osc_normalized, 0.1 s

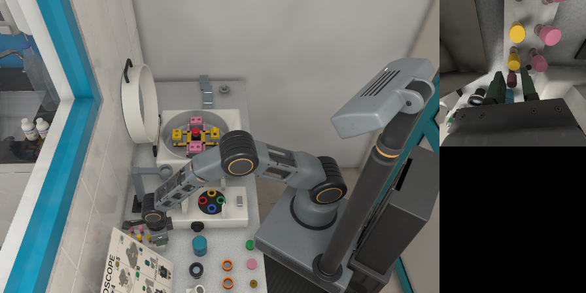R 460 341 75, 0 0 -100, 75 -66 0, 30. Base. Camera -54 728 1228, 38 -55 -75, -83 -56 0

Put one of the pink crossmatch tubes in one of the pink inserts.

[0.000, 0.000, 0.000, 0.000, 0.000, 0.000, 0.45, 0.000, 0.000, 0.000]
